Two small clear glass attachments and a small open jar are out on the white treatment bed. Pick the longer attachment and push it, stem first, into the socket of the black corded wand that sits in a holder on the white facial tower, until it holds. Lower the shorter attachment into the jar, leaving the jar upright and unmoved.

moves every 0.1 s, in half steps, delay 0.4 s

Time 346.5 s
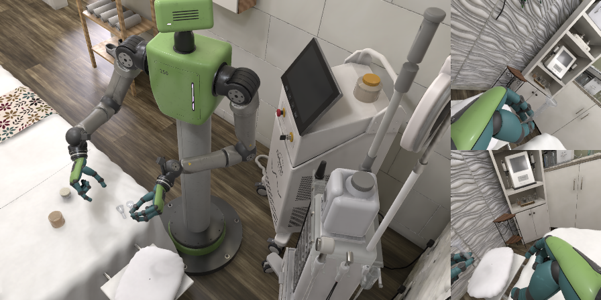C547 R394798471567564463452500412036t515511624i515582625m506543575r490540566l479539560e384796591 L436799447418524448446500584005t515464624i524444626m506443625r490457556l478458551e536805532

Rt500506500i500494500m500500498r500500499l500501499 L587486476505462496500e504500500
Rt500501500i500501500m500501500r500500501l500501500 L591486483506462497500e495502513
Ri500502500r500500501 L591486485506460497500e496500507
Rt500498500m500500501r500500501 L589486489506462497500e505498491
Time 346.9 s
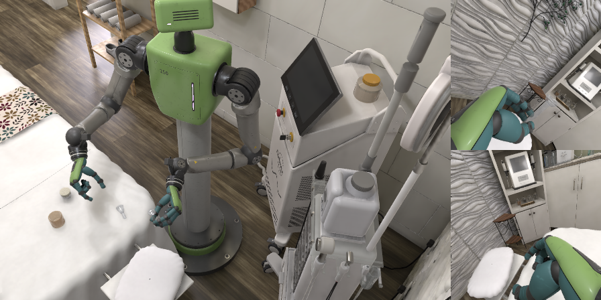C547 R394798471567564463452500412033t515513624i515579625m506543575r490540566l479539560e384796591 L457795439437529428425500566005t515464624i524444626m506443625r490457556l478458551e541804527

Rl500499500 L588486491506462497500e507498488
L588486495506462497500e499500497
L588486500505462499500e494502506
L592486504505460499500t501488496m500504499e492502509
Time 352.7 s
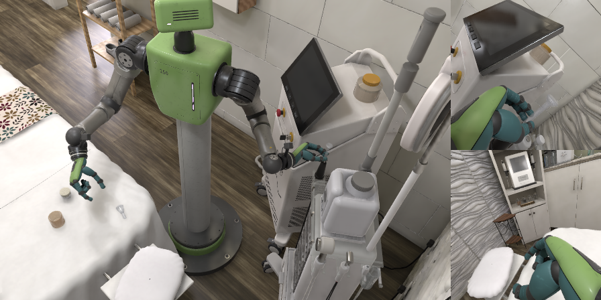C547 R394798471567564463452500412032t515514624i515579625m506543574r490540567l478539560e384796591 L608786511596519481480502402005t515463624i524443626m507443625r490457556l478458551e545790576

Lt500492497i499504499m499503499
Lt500498500i500501500m500501500
Lt500501500i500499500m500499500
Lt500501500i500499500m500499500
Lt500502500i500498500m500498500
Lt500502500i500497500m500497500
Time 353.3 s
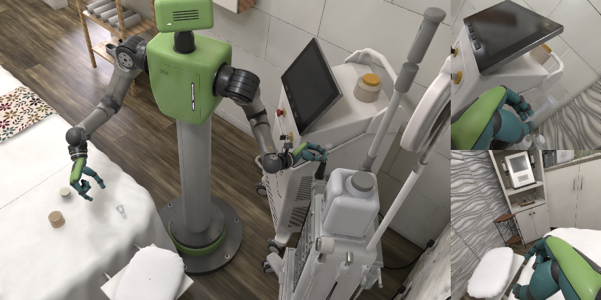C547 R394798471567564463452500412032t515514624i515579625m506543574r490540567l478539560e384796590 L608786511596519481480502402006t515464624i524443626m506442625r490457556l478458551e545790576

Lt500504500i500495500m500495500r500501502l500501501
Lm500497500r500501504l500502504
Li499497500m500498500r500502507l501503504
Ll501502505
L497500501t500501500i499500499r500501503l500500503
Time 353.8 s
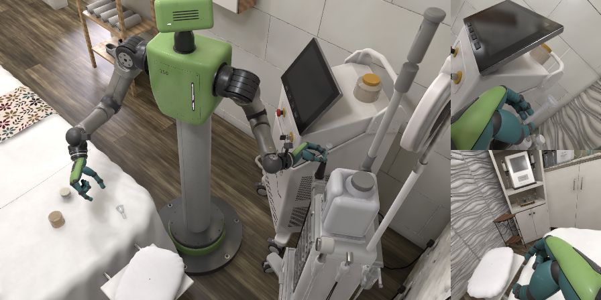C547 R394798471567564463452500412032t515514624i515579625m506543574r490540567l478539560e384796591 L608786511596519481480502402013t515467624i525439626m507439625r490457556l478458551e545790576

L492500502r500500502l500500503e504496505
L485498503r500500502l500500503e509494505
L480496502500498507500e498502496
L477494500501494514500r500500502e478516483
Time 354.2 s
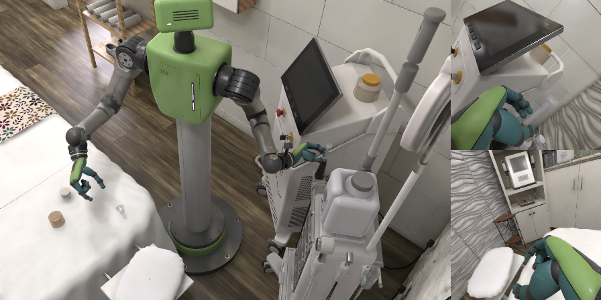C547 R394798471567564463452500412032t515514624i515579625m506543574r490540567l478539560e384796590 L608786511596519481480502402017t515469624i524436626m507437625r490459563l479461556e545790576

L471486498501492519500e449534464
L469476494500490523500e428546440
L471466490500488528500e417554407
L476456486501486531500e419554371
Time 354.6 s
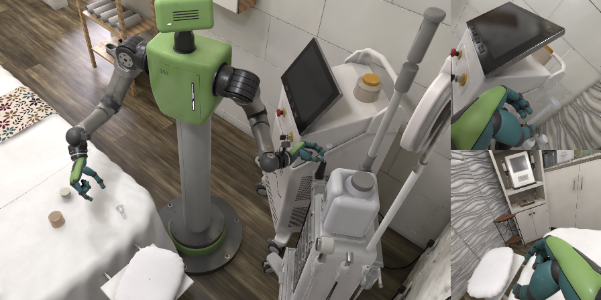C547 R394798471567564463452500412032t515514624i515579625m506543574r490540567l478539560e384796590 L604785511595525483482501402018t515470624i523437625m507437625r490460565l478461559e544791575

L481450485503486532500e430546340
L488448484503486532500e447528320
L496446486503486532500e471506313
L501446487501486531500e492486316
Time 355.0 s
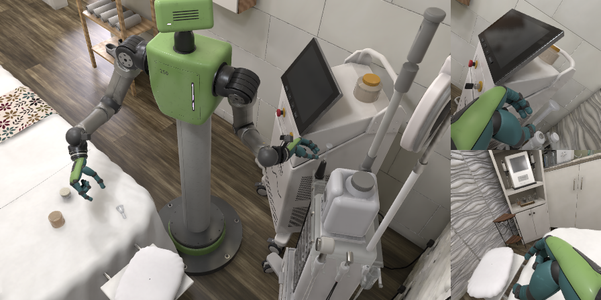C547 R394798471567564463452500412032t515514624i515579625m506543574r490540567l478539560e384796590 L597779509589544491491498400018t515470624i523437625m507437625r490460566l478461559e528802555

L501454491501486526500e507474347
L501462494501490522500e512468382
L502474497503494515500e507472419
L501484498501496510500e501480450
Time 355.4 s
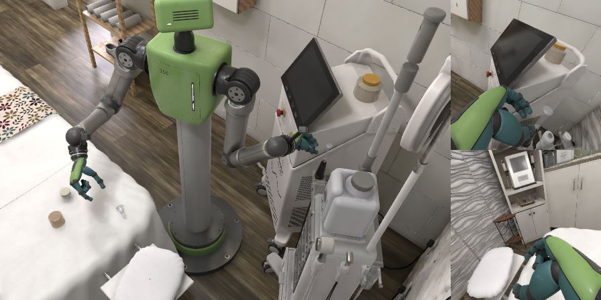C547 R394798471567564463452500412032t515514624i515579625m506543574r490540567l478539560e384796590 L595768507576565500502498400018t515470624i523437625m507437625r490460566l478461559e521805515

Le500490477
L500498500
hold
hold
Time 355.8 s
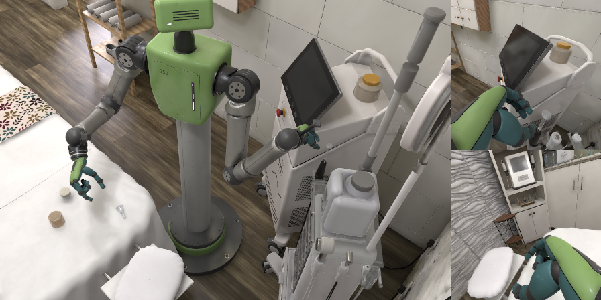C547 R394798471567564463452500412032t515514624i515579625m506543574r490540567l478539560e384796590 L595762506567574505508500400018t515470624i523437625m507437625r490460566l478461559e522799496

L510498499e501496491
L522496499e501490478
L533494498e504482465
L543494497e506476457
L545494498e505474455
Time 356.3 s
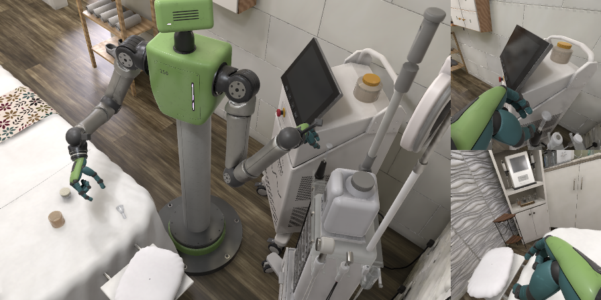C547 R394798471567564463452500412032t515514624i515579625m506543574r490540567l478539560e384796590 L595762506567574505508500400018t515470624i523437625m507437625r490460566l478461559e522798494

L542496499e504474456
L533502498501498498500e498480471
L523512500e493490484
L512516500
